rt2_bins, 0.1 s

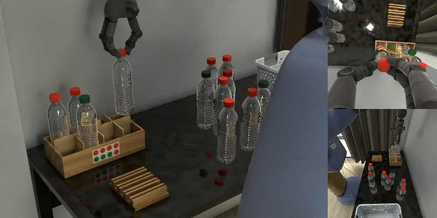R 805 -27 1108, 1 7 -100, 14 99 7, 20, tips 0 -22 176, 15 21 178, -15 21 178. Camera -353 852 1643, 65 -60 -46, -68 -73 -2

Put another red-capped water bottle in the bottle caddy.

0 140 141 130 128 128 128 247 128 128 128 128 128 128 128 128 128
